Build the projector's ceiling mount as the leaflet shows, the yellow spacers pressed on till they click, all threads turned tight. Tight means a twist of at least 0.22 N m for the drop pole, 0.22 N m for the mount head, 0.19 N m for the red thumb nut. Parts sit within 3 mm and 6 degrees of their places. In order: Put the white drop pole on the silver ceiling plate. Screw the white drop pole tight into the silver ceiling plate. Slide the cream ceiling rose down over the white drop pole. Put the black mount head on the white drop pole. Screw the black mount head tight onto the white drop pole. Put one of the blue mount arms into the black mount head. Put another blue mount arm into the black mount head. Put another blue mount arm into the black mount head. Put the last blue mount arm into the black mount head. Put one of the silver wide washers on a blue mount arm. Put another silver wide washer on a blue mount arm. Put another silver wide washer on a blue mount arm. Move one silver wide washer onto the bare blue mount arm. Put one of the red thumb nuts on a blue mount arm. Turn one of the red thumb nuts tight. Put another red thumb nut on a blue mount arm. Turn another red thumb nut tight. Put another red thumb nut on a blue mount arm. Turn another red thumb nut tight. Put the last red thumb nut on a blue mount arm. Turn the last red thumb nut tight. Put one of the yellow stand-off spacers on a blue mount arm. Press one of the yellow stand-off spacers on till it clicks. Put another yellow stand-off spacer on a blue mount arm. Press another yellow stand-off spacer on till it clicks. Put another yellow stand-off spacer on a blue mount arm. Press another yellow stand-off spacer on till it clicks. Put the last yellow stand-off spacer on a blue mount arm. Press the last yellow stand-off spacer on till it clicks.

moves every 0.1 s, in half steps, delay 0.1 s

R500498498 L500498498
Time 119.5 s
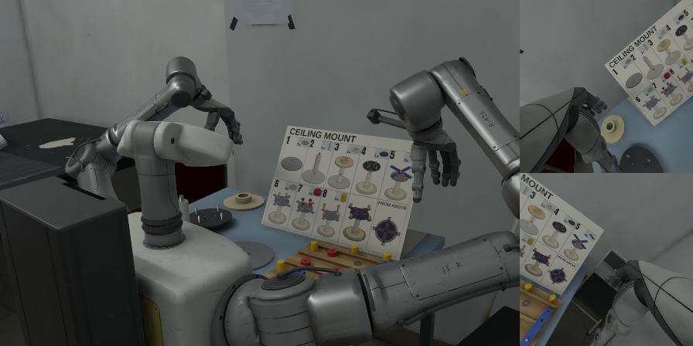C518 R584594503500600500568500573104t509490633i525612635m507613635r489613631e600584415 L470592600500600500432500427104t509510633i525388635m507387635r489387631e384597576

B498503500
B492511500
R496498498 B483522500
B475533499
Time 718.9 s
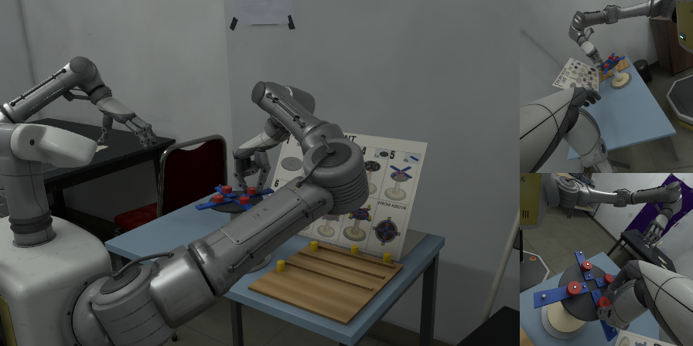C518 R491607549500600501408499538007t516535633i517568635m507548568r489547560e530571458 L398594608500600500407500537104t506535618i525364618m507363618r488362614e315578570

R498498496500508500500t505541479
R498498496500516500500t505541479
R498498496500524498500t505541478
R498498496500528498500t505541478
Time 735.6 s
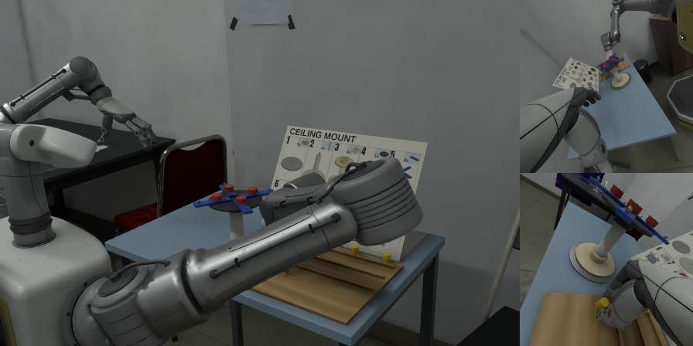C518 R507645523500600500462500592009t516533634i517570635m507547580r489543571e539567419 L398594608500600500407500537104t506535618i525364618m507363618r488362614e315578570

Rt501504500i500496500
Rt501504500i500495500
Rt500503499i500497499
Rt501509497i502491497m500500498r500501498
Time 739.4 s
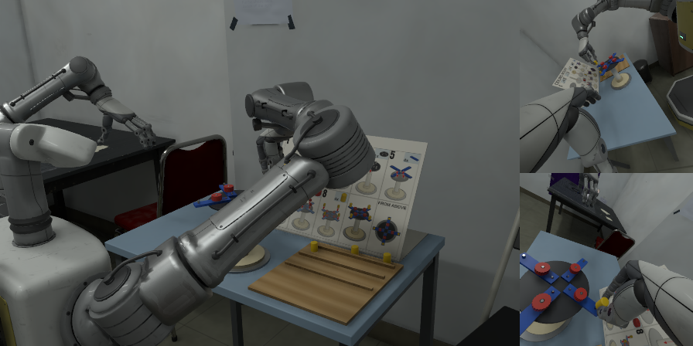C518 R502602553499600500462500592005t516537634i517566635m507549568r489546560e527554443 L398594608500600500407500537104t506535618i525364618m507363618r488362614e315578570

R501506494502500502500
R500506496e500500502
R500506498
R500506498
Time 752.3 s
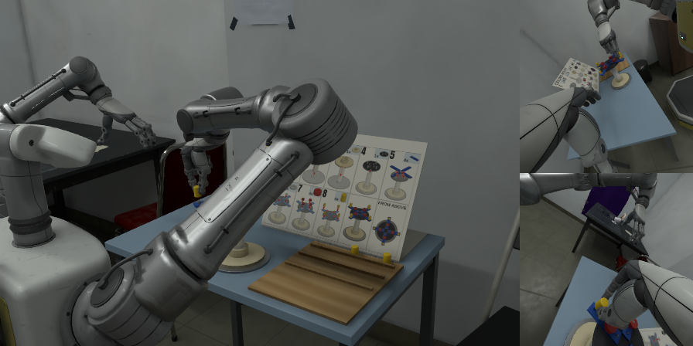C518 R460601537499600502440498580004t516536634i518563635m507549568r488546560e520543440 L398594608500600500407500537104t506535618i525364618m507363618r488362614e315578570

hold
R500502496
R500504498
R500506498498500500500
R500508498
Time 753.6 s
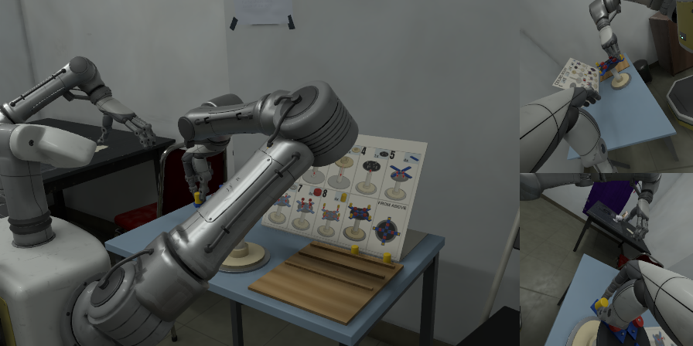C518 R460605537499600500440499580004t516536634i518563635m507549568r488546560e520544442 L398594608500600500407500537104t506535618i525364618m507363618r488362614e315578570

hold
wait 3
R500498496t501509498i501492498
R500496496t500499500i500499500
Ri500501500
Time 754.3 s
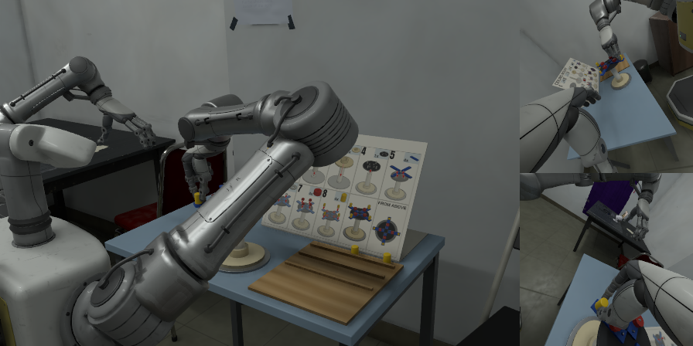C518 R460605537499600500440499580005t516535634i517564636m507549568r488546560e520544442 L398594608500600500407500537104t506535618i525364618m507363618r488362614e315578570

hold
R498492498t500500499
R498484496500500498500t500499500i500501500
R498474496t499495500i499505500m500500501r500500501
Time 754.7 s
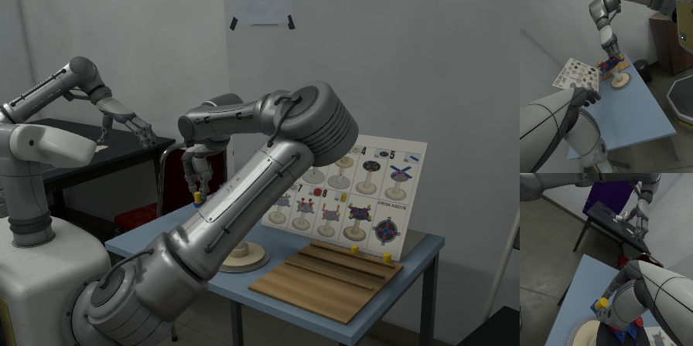C518 R460604537499600500440499580008t516533634i518565636m507549568r488546560e520544442 L398594608500600500407500537104t506535618i525364618m507363618r488362614e315578570

R499470494i499506499m500500502r500498505
R498478496t499497500m500498507r501497507e494492499
R500490496t500500501i499502500m500499505r501498507
Rt500501500m500499507r500499506
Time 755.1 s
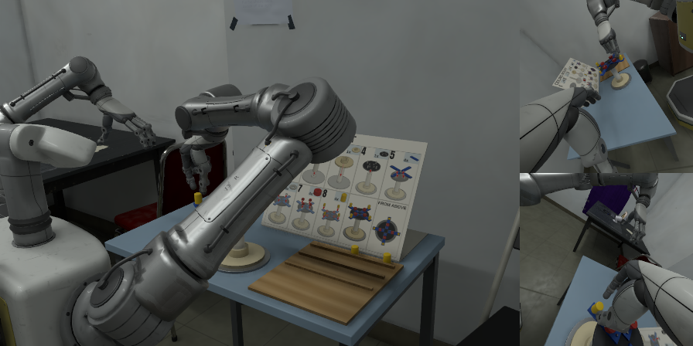C518 R459600537500600500440500580014t515529634i517571635m507547572r489544566e519542441 L398594608500600500407500537104t506535618i525364618m507363618r488362614e315578570

Rt501502500m500500507r500500504
Rt501505500i500496500
Ri501495500
Rt501504500i501495500
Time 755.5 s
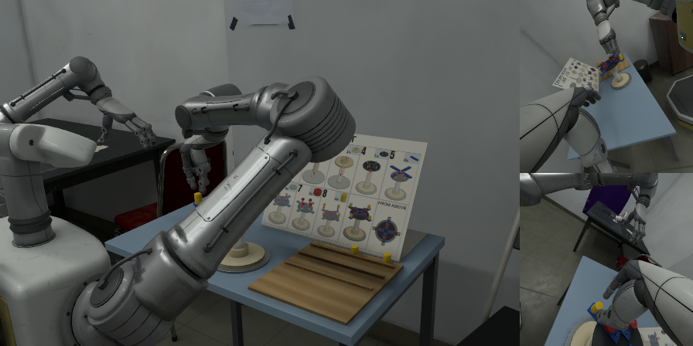C518 R460600537500600500440500580010t516533634i516570636m507547580r489543571e519542441 L398594608500600500407500537104t506535618i525364618m507363618r488362614e315578570

Rt501504500i501495500
Rt501504500i500495500
Rt501504500i500495500
Rt500504500i500495500
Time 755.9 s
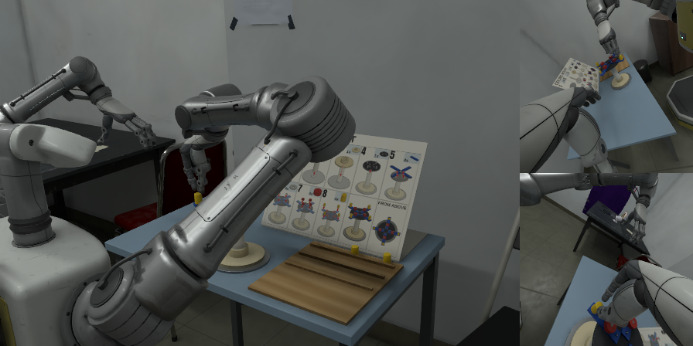C518 R460600537500600500440500580002t516538634i517564636m507547580r489543571e519542441 L398594608500600500407500537104t506535618i525364618m507363618r488362614e315578570

Rt501504500i501495500
Rt501504500i501494500
Rt501504500
Rt500504500
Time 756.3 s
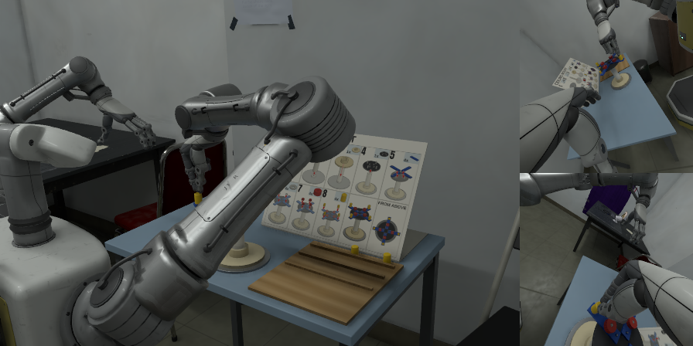C518 R460600537500600500440500580000t517543634i518557636m507547580r489543571e519542441 L398594608500600500407500537104t506535618i525364618m507363618r488362614e315578570

Rt500504499i501493498
Rt502517493i503480492m500500498r500500498
Rt501511496i502487496m500500496r500500497
Rt500504499i499495499r500500497
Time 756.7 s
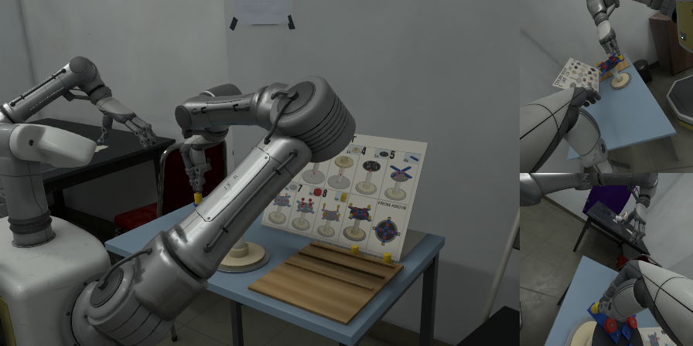C518 R460600537500600500440500580000t517544634i520555636m507547578r489543569e519542441 L398594608500600500407500537104t506535618i525364618m507363618r488362614e315578570

Rt501503499i499497499m500500497r500500497
R500504498m500500497r500501497
R500510498t501505498
R500512498
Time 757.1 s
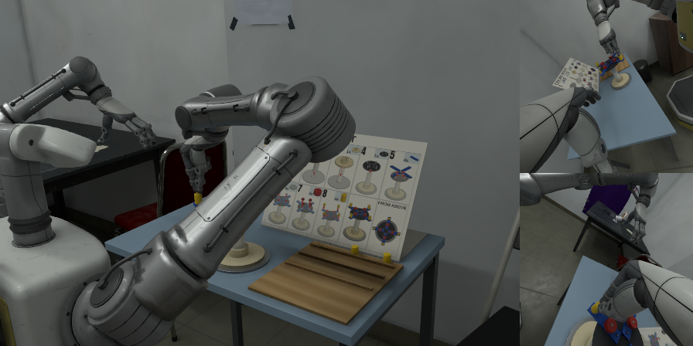C518 R460601537500600500440500580000t517543634i519556636m507547574r489544566e519542441 L398594608500600500407500537104t506535618i525364618m507363618r488362614e315578570

R500510498
R500514496t504518493i503482492
R500518496t506529487i506470484m500500499
R502522496t505525489i505474487r500501499
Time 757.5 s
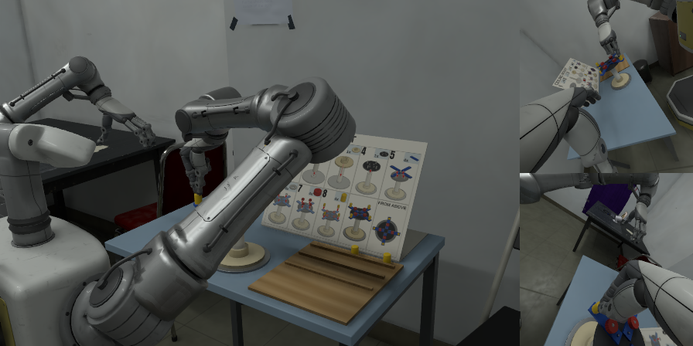C518 R459601537500600501440500580000t517544634i518555636m507547574r489544565e519543441 L398594608500600500407500537104t506535618i525364618m507363618r488362614e315578570

R502524496t506527488i506472486m500501498
R502526496t503528487i506471485r500501498
Rt503529487i506470484
Rt503530486i506469483m500500499
Rt504531486i507468483
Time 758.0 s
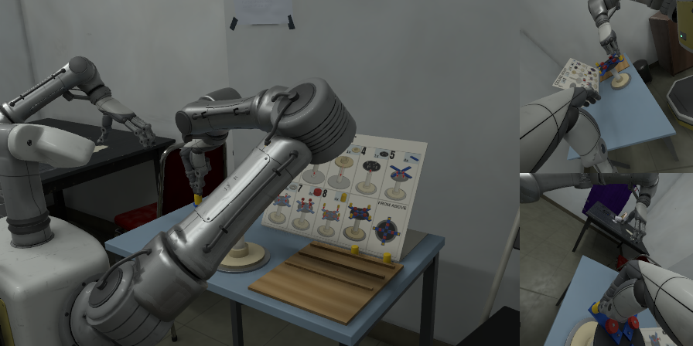C518 R459602537500600501440499580000t517544634i518555636m507548571r489546563e520543441 L398594607500600500407500537104t506535618i525364618m507363618r488362614e315578570

Rt504532485i507467482m500500499
Rt504533484i507466481r500500499
R502522496t504534483i507465480m500500499
R502506496t504535482i507464479
R508486495t504534482
R535472493t502523489i504475487m500500502r500499502
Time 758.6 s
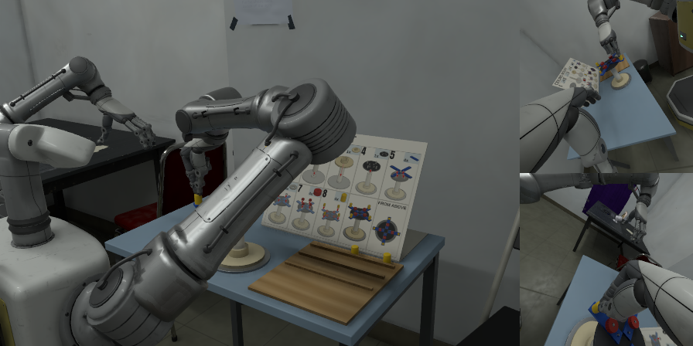C518 R460601537500600500440500580000t518544634i518555636m507548570r489546562e520543441 L398594608500600500407500537104t506535618i525364618m507363618r488362614e315578570

R567464490500498500500t499501497i500500497m500499506r500499505e522514476
R602472487t497485500i497519501m500498509r500499506e533528469
R624490487500496500500t497483501i497518500m499500508r500499506e541540467
R634502488500496500500m500500503r500499505e543548470
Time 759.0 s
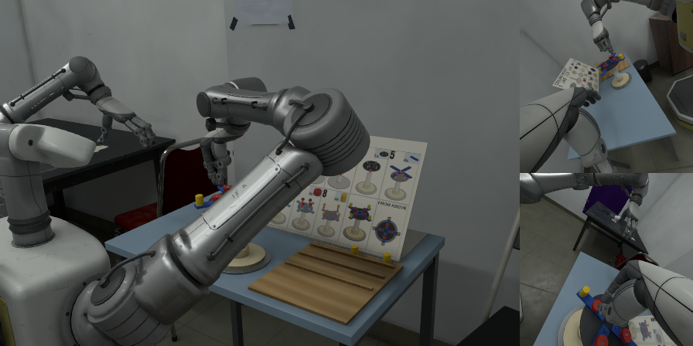C518 R475596535500600500439500579003t516537633i517566636m507546578r489544568e524546436 L398594607500600500407500537104t506535618i525364618m507363618r488362614e315578570

R634508488500496500500m500501501e538548475
R632516487500496498500r500500501e534548481
R632522487500494498500e529546487
R630532487500494498500e527546494
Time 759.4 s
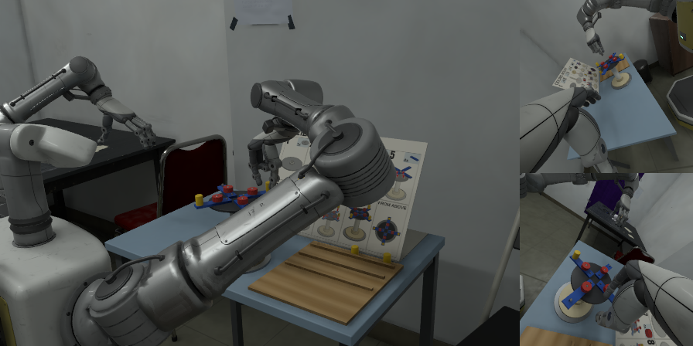C518 R503599533500600500436499577017t515528634i516573635m507547580r489543572e532556430 L398594608500600500407500537104t506535618i525364618m507363618r488362614e315578570

R626542487500494500500e524548500
R624550487e524550506
R621556489498496498500e519548512
R617564488498496498500e516548520
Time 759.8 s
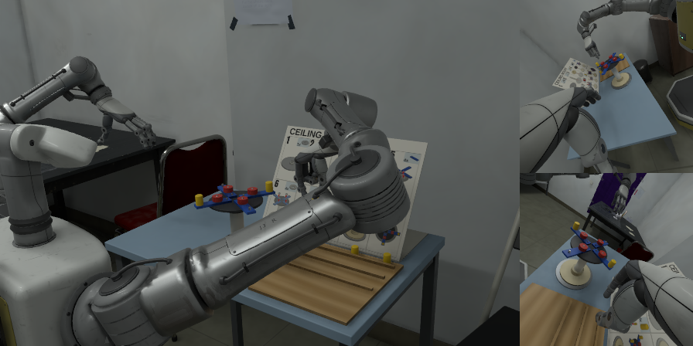C518 R529608531499600500434499575017t515527634i516573635m507547580r489544571e538566428 L398594608500600500407500537104t506535618i525364618m507363618r488362614e315578570

R613570490500494498500e514550523
R611574490
R607574489500496498500
R601572489
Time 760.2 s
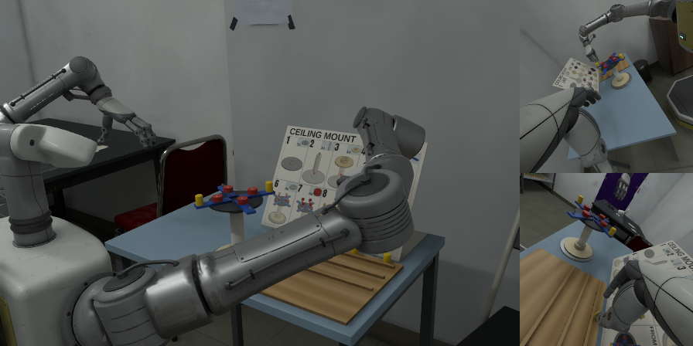C518 R553623529499600500431499572017t515527634i516573635m507547580r489544571e541576431 L398594608500600500407500537104t506535618i525364618m507363618r488362614e315578570

R589568492500498498500
R563556493
R535542495
R514522497e498510520
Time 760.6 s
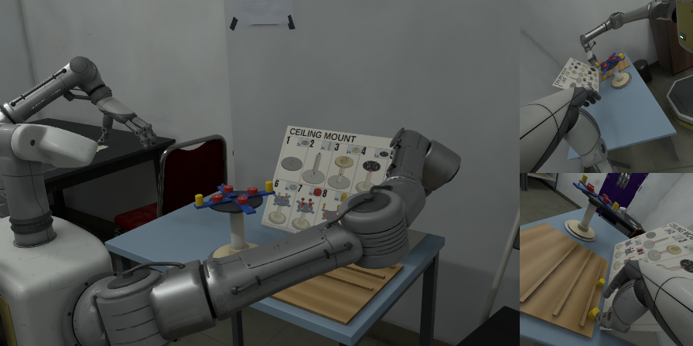C518 R569636527499600500430499571017t515527634i516573635m507547580r489544571e542587439 L398594608500600500407500537104t506535618i525364618m507363618r488362614e314578570

hold
hold
hold
hold
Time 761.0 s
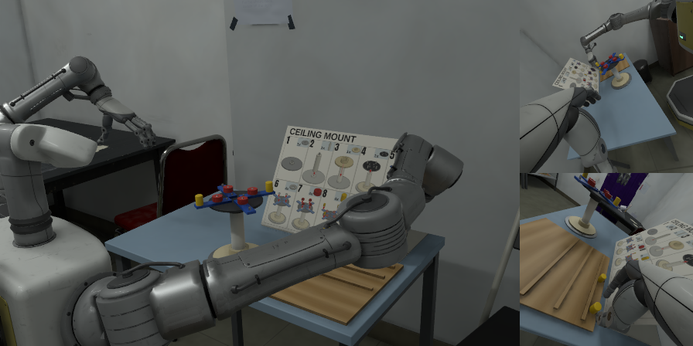C518 R570638527500600500430500571017t515527634i516573635m507547580r489544571e542588440 L398594608500600500407500537104t506535618i525364618m507363618r488362614e314578570

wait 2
R498514496
R498530496
R498534496
R500526498t500502500i500499500
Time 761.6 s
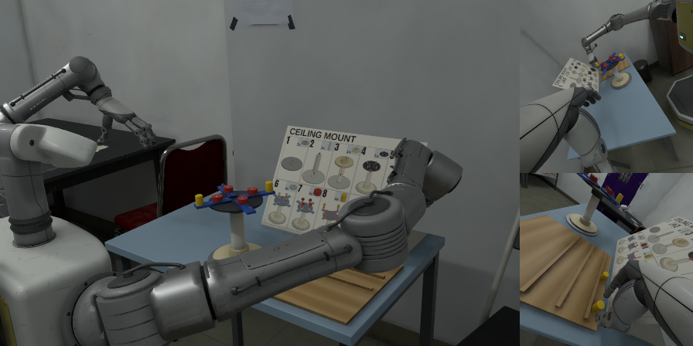C518 R570642527500600500430500571017t515527634i516573635m507547580r489544571e543589440 L398594608500600500407500537104t506535618i525364618m507363618r488362614e314578570

R500514498t501506500i500496500
hold
Rt501505500i500496500
Rt500504500i500496500
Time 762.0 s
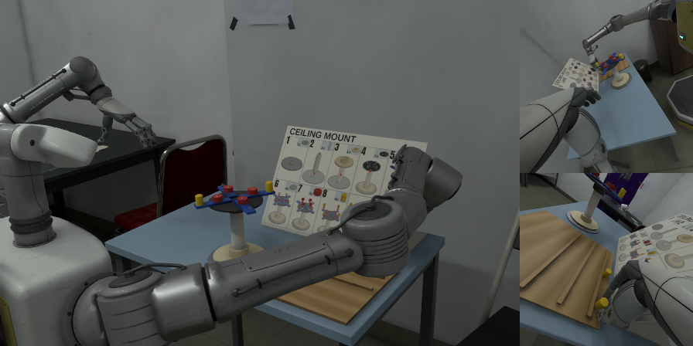C518 R570645527500600500430500571010t516533634i516570635m507547580r489544571e543591439 L398594608500600500407500537104t506535618i525364618m507363618r488362614e314578570

Rt500504500i500496500
Rt501504500i501496500
Rt500501500i500499500
Rt500506498i501494498m500500499r500500499
